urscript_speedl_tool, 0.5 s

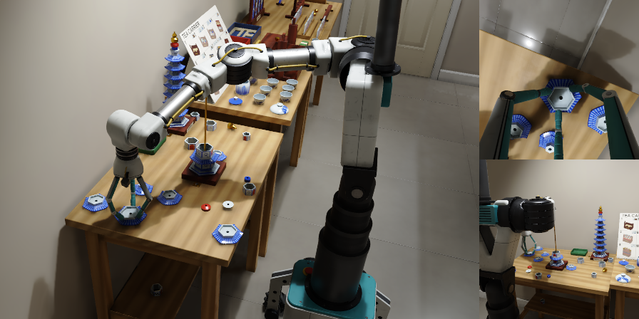R -260 956 1123, 0 100 0, -91 -1 41, 48, tips 0 -24 198, 28 14 199, -32 17 200. Base. Camera 979, 3 55 83, 100 -6 0

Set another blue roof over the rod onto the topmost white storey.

speedl(in_tool([-0.006, -0.003, -0.072, 0.00, 0.00, 0.04]), a=5)
rq_move(206)
set_thumb([0.000, 0.000, 0.000])
set_index([0.000, 0.000, 0.000])
set_middle([0.003, 0.003, -0.002])
set_base([0.000, 0.000, 0.000])
